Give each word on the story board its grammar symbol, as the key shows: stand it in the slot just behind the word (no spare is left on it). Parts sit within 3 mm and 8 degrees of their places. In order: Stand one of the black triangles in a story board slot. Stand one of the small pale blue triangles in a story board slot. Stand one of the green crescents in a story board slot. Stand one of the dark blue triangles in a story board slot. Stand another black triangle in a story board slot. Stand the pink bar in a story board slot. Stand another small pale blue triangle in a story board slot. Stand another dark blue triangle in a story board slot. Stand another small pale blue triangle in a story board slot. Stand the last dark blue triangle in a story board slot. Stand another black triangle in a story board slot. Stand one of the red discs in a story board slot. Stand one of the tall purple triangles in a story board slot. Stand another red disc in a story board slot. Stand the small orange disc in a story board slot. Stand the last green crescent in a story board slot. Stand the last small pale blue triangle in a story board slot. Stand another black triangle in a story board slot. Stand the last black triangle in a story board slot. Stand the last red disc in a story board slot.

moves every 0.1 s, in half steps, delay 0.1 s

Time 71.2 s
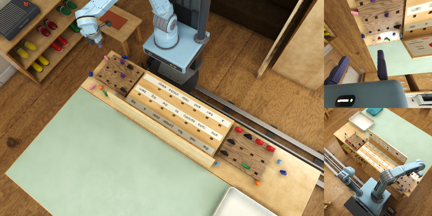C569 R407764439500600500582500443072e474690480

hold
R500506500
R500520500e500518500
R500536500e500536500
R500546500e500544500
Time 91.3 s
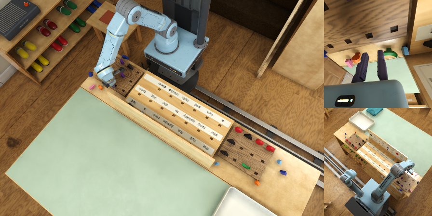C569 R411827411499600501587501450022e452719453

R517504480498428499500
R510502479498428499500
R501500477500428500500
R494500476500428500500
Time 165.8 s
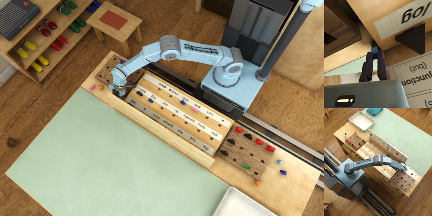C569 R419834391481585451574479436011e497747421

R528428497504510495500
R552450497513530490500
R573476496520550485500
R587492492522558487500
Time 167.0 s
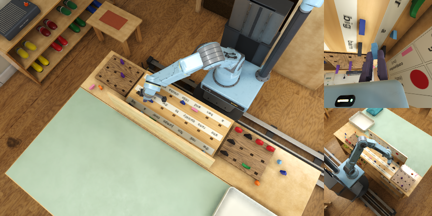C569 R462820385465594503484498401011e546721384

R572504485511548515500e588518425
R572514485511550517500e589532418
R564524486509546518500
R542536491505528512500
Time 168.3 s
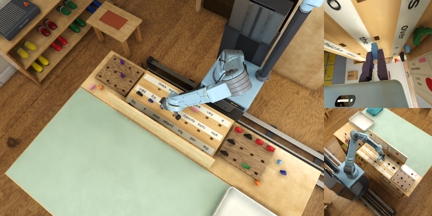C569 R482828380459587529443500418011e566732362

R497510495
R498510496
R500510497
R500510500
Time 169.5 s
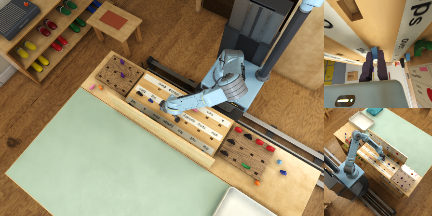C569 R481835379460587529443501418011e562736359

R500500500500500500500
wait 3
R500500500500500500511
hold
hold
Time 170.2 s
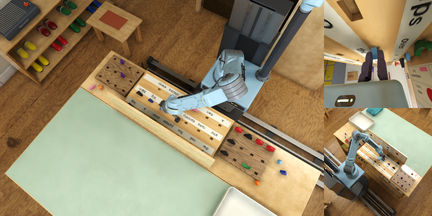C569 R481835379460587529443501418017e562736359

hold
hold
R500498497
R500490497
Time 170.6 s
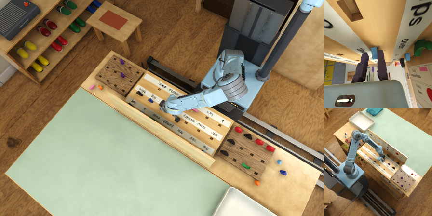C569 R481835379460587529443501418022e562736359

R501466498
R509444495498500499500
R531436482497502497500
R554446467497502497500
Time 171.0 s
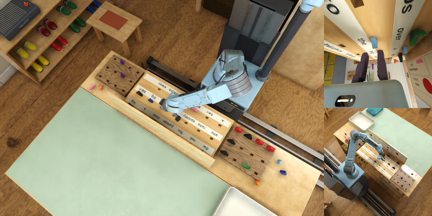C569 R484825377461588528443501418022e569730363

R581470450495502496500
R600492440494502492500
R606502435494504492500
R606502435494504492500
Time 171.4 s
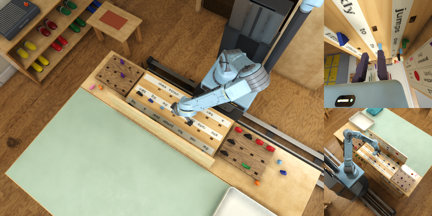C569 R501821366465590525442500419022e582727365

R609502435494504492500
R605502437494504492500
R606504435494502492500
R606502435492502491500
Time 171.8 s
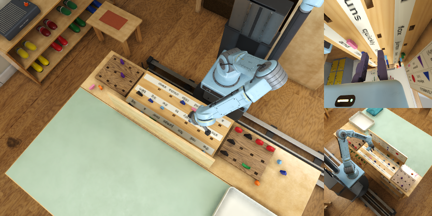C569 R524821352470593522439499421022e599727367

R606502435492504491500
R606502435494504492500
R608502434494504492500
R608502434494504492500
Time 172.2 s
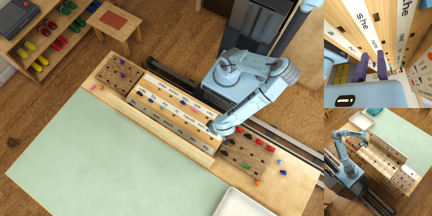C569 R547821338476596518437499422022e612728371

R605502434494502492500
R606502435492502491500
R606502435492504491500
R605502434494504492500
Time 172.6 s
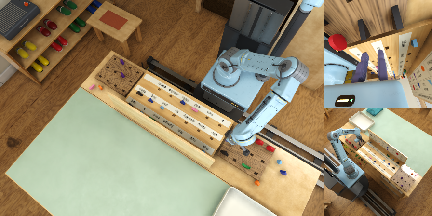C569 R570821324483598513435499424022e623731373

R605502434492502494500
R606502435492502491500
R605500437492504491500
R605500434494504492500
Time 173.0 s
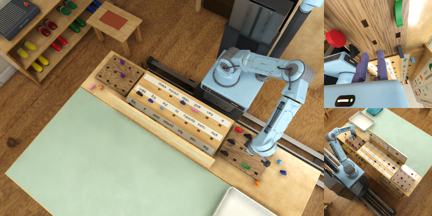C569 R596821308489599508433499426022e632738372

R606502435494502492500e531542484
R605502434492502491500
R605502434492504491500
R602504434494504492500
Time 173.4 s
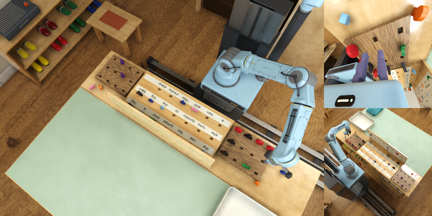C569 R619822294495600504431499428022e638747369

R597514437494504492500
R583524447494502492500
R548536467
R518538484
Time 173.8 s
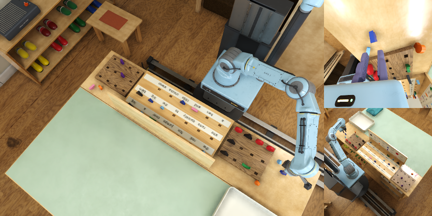C569 R636825283500600501430500429022e640755364

R504524495498500499500
hold
hold
R498500499
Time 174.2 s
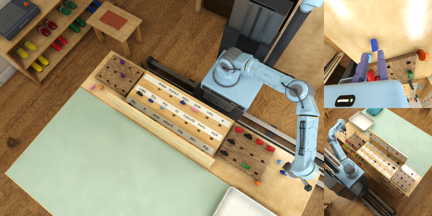C569 R637829282500600500430500429022e641759362

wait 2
R500508500500490500500
R500520500500474500500
R500532500500476500500
R500538500
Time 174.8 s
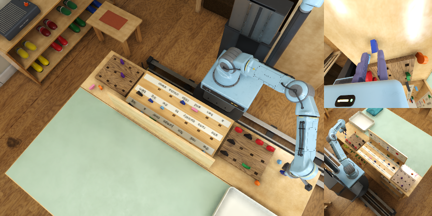C569 R637831282500600500436500423022e640759362

R502532501500498500500
R502520501500500500478
R503508503
hold
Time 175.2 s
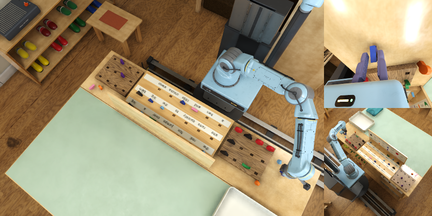C569 R637838283500600500440500420018e641762361

hold
hold
hold
hold
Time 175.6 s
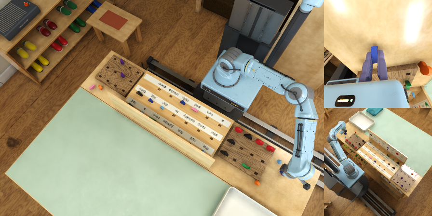C569 R638838283500600500440500420011e641762361

R495480503
R488454505
R459448521499500502500e493456520
R421468538499500502500e490446528
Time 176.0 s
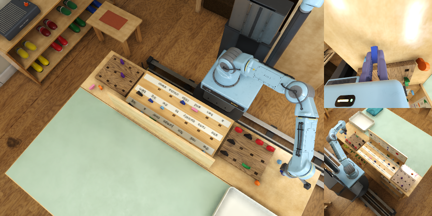C569 R636833283500600500440500420011e640759362

R398482550499498502500
R387490554497498503500
R386494556
R386496556497500503500
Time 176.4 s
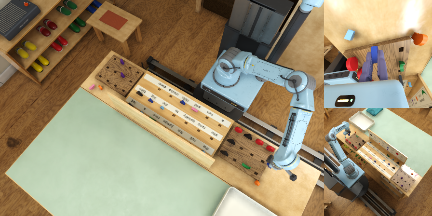C569 R616829293499600498441497419011e636746368

R386496556
R384494557497500503500
R386494556
R389496555499498502500e446466502
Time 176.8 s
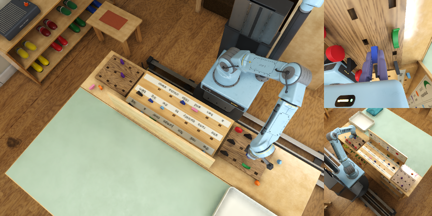C569 R591827305497600495441495419011e626735370

R386496556497498503500
R386494556
R384494554497500503500
R387496551
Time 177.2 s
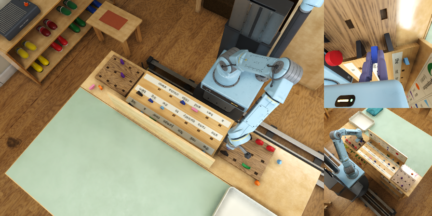C569 R567826318496600493442492419011e613728371

R382496545497500503500
R378496531
R379498511497498500500
R380500494496498502500
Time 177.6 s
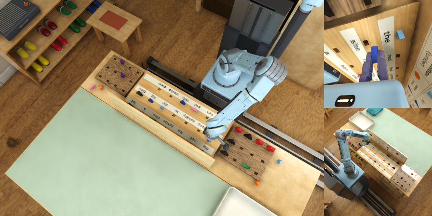C569 R541826327494599492442490419011e596724370

R408510491
R445522494e466526472
R475520495e485520480
R491510498
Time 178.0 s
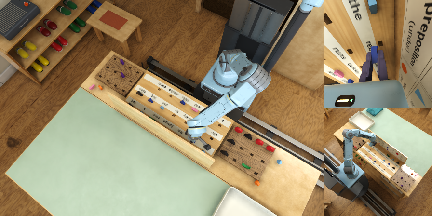C569 R521828327494599490443488419011e582728363

hold
hold
hold
R500502497
R498504496
